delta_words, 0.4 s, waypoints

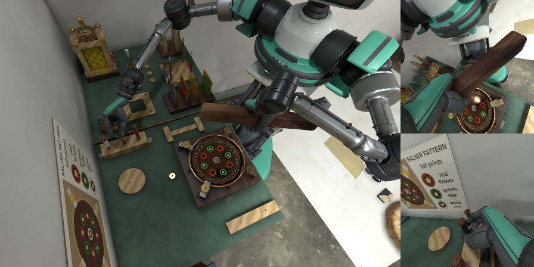R -252 688 384, 27 66 -71, -94 2 -34, 0, tips 21 39 124, 22 59 123, 3 35 107, -10 38 59, -21 38 55. L 212 518 317, -2 96 -29, -15 -29 -94, 0, tips 16 -53 119, 21 -61 124, 4 -55 123, -12 -55 120, -28 -66 109. Base. Camera 805, 7 86 50, 100 -8 0

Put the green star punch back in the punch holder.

R down 10t494518492i499486494m501505505r500500500l500500501 L up 1 tipaway 0t502485492i499514495m500500500r500500500l501502500 B500500500
